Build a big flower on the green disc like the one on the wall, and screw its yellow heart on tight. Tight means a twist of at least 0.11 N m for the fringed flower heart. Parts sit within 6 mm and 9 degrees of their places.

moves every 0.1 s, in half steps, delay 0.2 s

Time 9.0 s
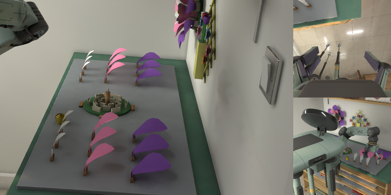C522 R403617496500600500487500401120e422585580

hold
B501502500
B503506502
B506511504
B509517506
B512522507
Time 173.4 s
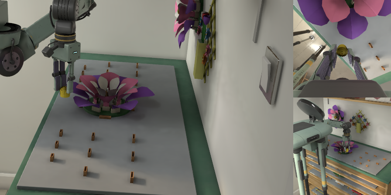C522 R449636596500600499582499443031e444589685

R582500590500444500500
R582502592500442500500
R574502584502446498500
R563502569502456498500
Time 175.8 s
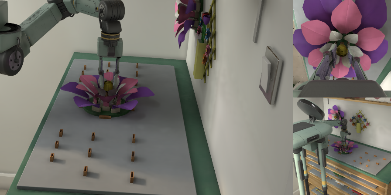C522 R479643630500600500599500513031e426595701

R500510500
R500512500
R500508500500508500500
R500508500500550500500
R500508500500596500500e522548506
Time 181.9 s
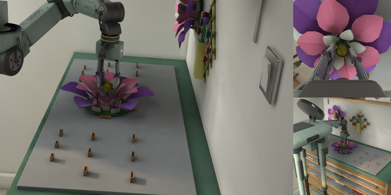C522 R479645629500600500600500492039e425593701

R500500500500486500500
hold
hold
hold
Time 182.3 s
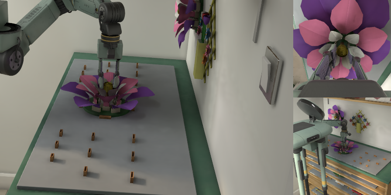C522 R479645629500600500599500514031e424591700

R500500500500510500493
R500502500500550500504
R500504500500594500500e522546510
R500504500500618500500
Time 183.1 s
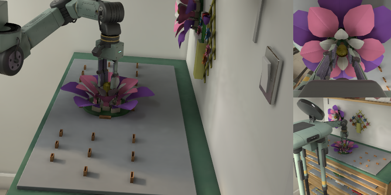C522 R479645629500600501579500438031e429602703

R500504500500624502500e498492498
R500504500500624502500e500498498
R500504500500622500500e498498500
R500504500500624500500e504508500
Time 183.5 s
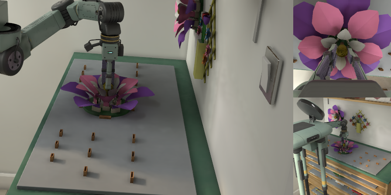C522 R479645629500600500502500400031e429603703

R500504500500624500500e502502500
R500504500500624500500e500500500
R500504498500624500500e502504500
R500504498500624500500e500500500
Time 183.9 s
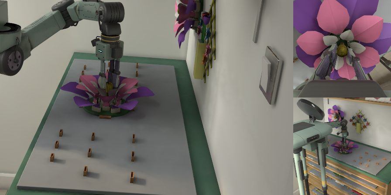C522 R479645629500600500424500435031e430604703

R500504498500622500500e498498500
R500504500500624500500e498498500
R500504500500624500500e498498500
R500504500500620500500e502506502
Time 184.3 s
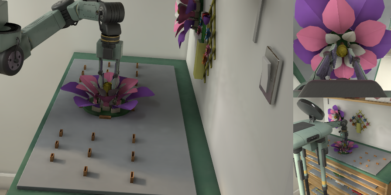C522 R479645629500600500402500519031e430603703

R500504500500620500500e500500500
R500504498500610500500e502504500
R500504498500598500500e496494500
R500504500500580500500e498498500
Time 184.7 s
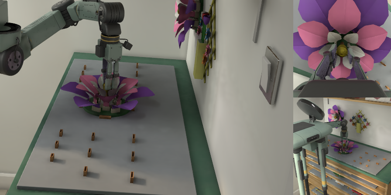C522 R479645629500600500454500589031e430603703

R500504500500562500500
R500504500500538500500
hold
hold
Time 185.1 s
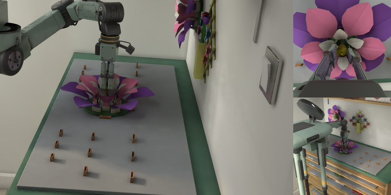C522 R479645629501600500512500599031e430604703

hold
R500504500500500502510
R500504500500500500508
hold
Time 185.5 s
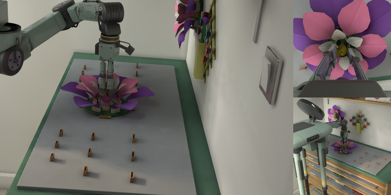C522 R479645629501600500518500598031e430605703

hold
R500498500500472500500e492480498
R502498500500426500500e482460496
R500496500500390500500e474444491
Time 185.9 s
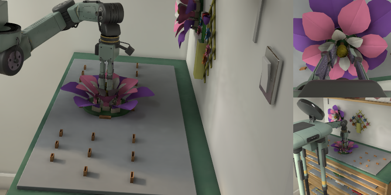C522 R479646629501600500511500599039e430604703

R500498500500380500500
R500500500500380500500e486472496
R500500500498376500500e498496500
R500500500498378500500e498502502
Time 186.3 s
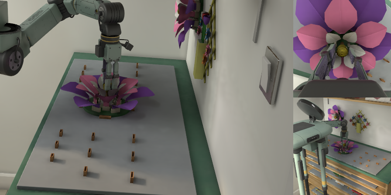C522 R479645629500600501442500582039e426596701

R500500500500380500500e500500500
R500500500500380500500e500500500
R500500500500380500500e498496500
R500500500500376500500e500500500
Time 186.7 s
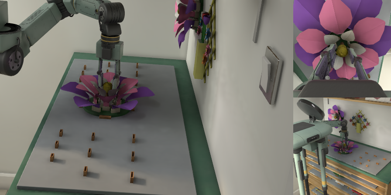C522 R479645629500600500400500507039e425595701

R500500500500378500500e504508502
R500500500500378500500e498496500
R500500500500376500500e498496500
R500500500500378500500e500500500
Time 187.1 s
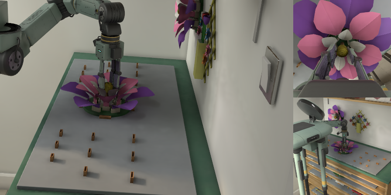C522 R479645629500600500441500419039e425595701

R500500500500376500500e500500500
R500500500500376500500e502504502
R500500500500380498500e504510502
R500500500500378500500e498498500
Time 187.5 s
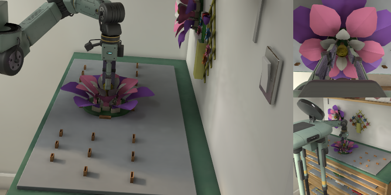C522 R479645629500600500526501403039e426595701

R500500500500378500500e498498500
R500500500500382500500e498496500
R500500500500396500500e500502502
R500500500500408500500
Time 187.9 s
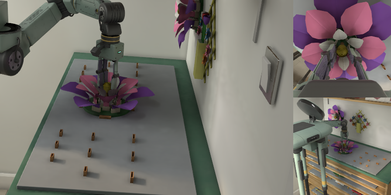C522 R479645629500600501586500449039e426595701

R500500500500428498500
R500500500500450498486
R500500500500478500500
hold
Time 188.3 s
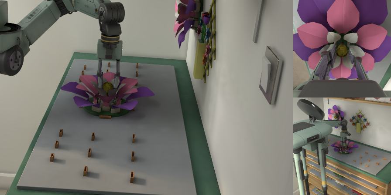C522 R479645629500600501600500508039e424592701

hold
hold
R500500500500500500493
R500502500500528500504
R500504500500574500500
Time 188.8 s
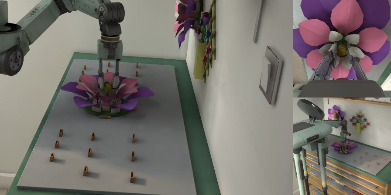C522 R479645629500600501599500514031e424591700

R500504500500610500500
R500504500500622502500e528560511
R500504500500624502500e524548504
R500504500500626500500e510524502
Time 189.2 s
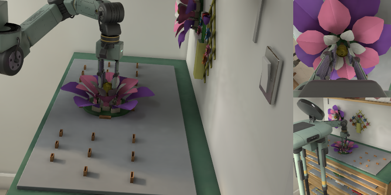C522 R479645629501600501591500459031e428601702

R500504500500624500500e498498500
R500504500500624500500e502502498
R500504500500624502500e500500500
R500504500502624500500e502502500
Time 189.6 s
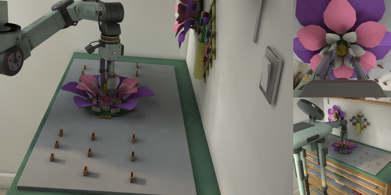C522 R479645629501600500535500406031e429603703

R500504500502622500500e502502500
R500504500500622500500e500500500
R500504500500624500500e504506498
R500504500500624500500e500500500
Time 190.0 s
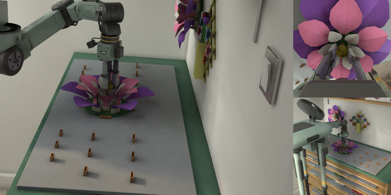C522 R479645629500600500450500414031e430604703

R500504500500624500500e498496498
R500504500500624500500e500502500
R500504500502622500500e500500500
R500504500502622500500e504506500
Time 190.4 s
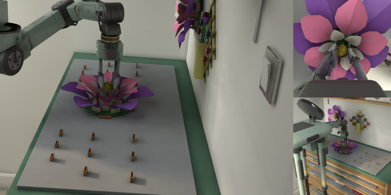C522 R479645629500600500401500486031e429603703

R500504500500624500500e498498500
R500504500500624502500e500500500
R500504500500616502500e502500498
R500504500500606500500e500502500
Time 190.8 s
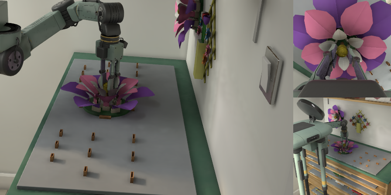C522 R479645629500600500435500576031e430604703

R500504500500590500500e498494498
R500504500500574500500e502504500
R500504500500550500500
R500504498500524500500
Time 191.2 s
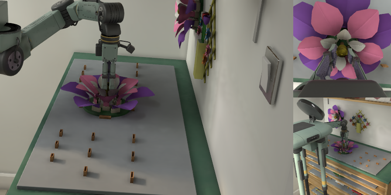C522 R479646629500600500495500600031e429603703

hold
hold
R500504500500500500510
R500504500500500500508
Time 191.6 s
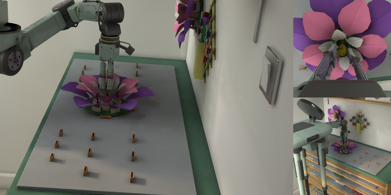C522 R479646629500600500518500598031e430605703

hold
hold
R500498500500474500500
R500496500500426500500e484464496
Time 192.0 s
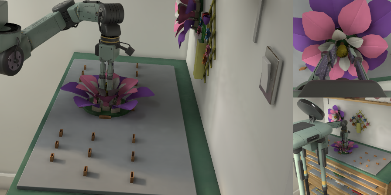C522 R479646629500600500518500598039e430605703

R500496500500390500500e474442491
R500498500500378500500
R500500500500378500500e486470494
R500500500500378500500e498496500
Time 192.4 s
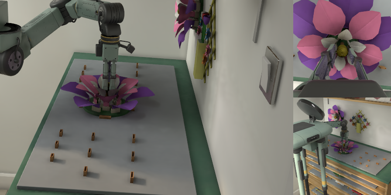C522 R479646629500600500472500596039e427599702

R500500500498380500500e500504502
R500500500498376500500e500502500
R500500500500378500500e500500500
R500500500500378500500e498494498
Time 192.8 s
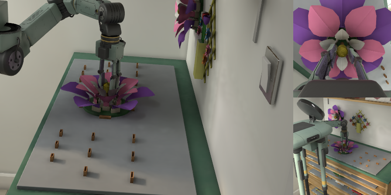C522 R479645629500600500408500539039e426595702

R500500500500378500500e500500500
R500500500500376500500e504508502
R500500500500380500500e500498498
R500500500500380500500e500500500
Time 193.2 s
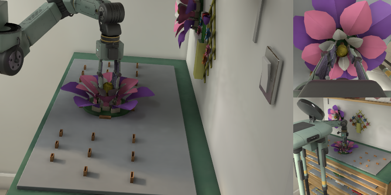C522 R479645629500600500418500442039e426595702

R500500500500380500500e502502500
R500500500500376500500e498496500
R500500500500376500500e498498500
R500500500500378500500e500500500
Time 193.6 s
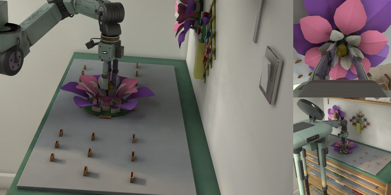C522 R479645629500600500481500402039e426595701

R500500500500378500500e500498500
R500500500500376500500e502504502
R500500500500384498500e500504502
R500500500500394498500e500504502
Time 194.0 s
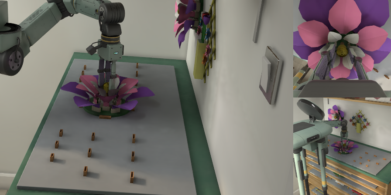C522 R479645629500600500573500432039e426595701

R500500500500410500500
R500500500500430500500
R500500500500452500486
R500500500500478500500
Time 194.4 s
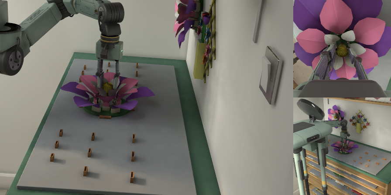C522 R479645629500600501600500492039e425594701

hold
hold
hold
hold
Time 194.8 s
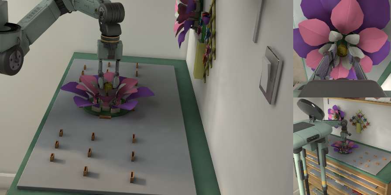C522 R479645629500600501599500514031e424591700

R500502500498528500493
R500504500500574500504
R500504500500608500500e526554511
R500504500500622500500
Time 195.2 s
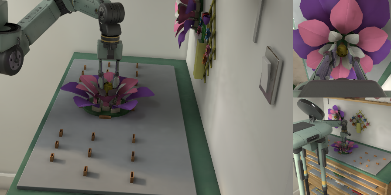C522 R479645629500600500600500506031e424593701

R500504500500626500500e518540504
R500504500500622502500e510522502
R500504500500622502500e502504500
R500504500500624500500e504508500
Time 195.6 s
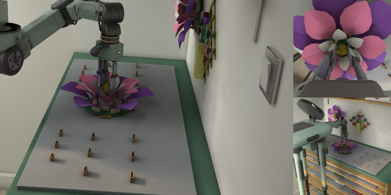C522 R479645629500600500564500423031e430603703

R500504500500624500500e500500500
R500504500500622500500e502502498
R500504500502624500500e502502500
R500504500502624500500e500500500
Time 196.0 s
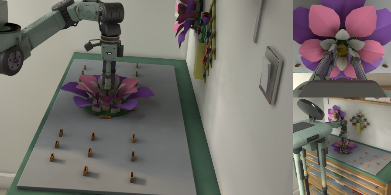C522 R479646629500600500491500400031e430604703

R500504500500622500500e498498500
R500504500500620500500e498498500
R500504500500624500500e498496500
R500504500500626500500e502504500
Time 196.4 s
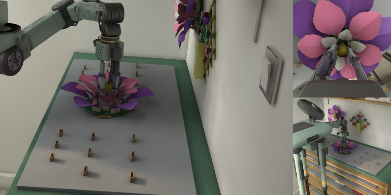C522 R479646629500600500412500453031e430604703

R500504500500624500500e500502500
R500504500500624500500e502506500
R500504500500624500500e500502500
R500504500500624500500e502504500
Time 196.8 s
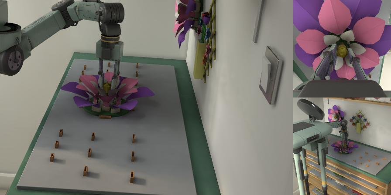C522 R479646629500600500409500541031e430604703

R500504500500618500500e500500500
R500504500500608500500e498498500
R500504500500590500500e496494500
R500504500500572500500
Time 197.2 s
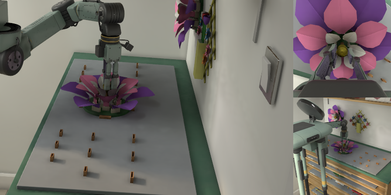C522 R479646629500600500463500593031e430604703

R500504498500550500500e506512500
R500504498500524500500
hold
hold
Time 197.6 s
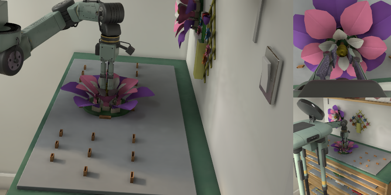C522 R479646629500600500517500599031e430605703

R500504500500500500510
R500504500500500500507
hold
hold
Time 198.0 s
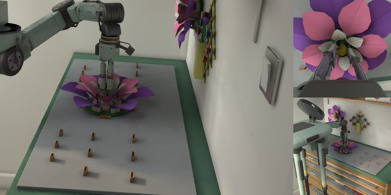C522 R479646629500600500518500598033e430605703

R500500500500492500500
R500498500500452500500
R500496500500406500500e480452494
R500496500500382500500e472436489
